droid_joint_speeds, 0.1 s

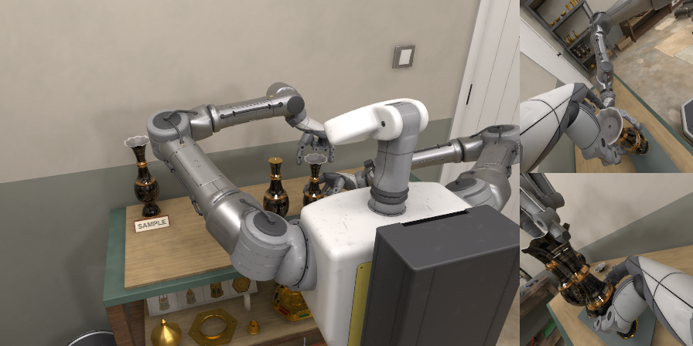R joints 67 73 -80 126 134 -3 23, 532 -72 902, -31 87 -38, 94 34 0, 61, tips 12 10 134, 26 86 135, 7 89 135, -11 47 60. L joints 98 45 -68 111 112 -58 -7, 528 -67 1039, 0 2 -100, 6 100 2, 56, tips 10 -1 134, 16 -101 135, 7 -46 75, -11 -45 65. Torso joints 605. Base. Camera -467 382 1593, 85 -23 -48, -27 -96 -3

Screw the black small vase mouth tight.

[0.00, 0.00, 0.00, 0.00, 0.00, 0.00, 0.00, 0.55, 0.000, 0.000, 0.000, 0.000, 0.000, 0.000, 0.000, 0.000, 0.000, 0.000, 0.000, 0.000, 0.38, 0.14, -0.63, 0.64, -1.71, 0.17, 3.08, 0.48, -0.001, -0.011, 0.001, 0.000, 0.000, 0.000, 0.000, 0.000, 0.000, 0.000, 0.000, 0.000, 0.000, 0.000, 0.000, 0.00]
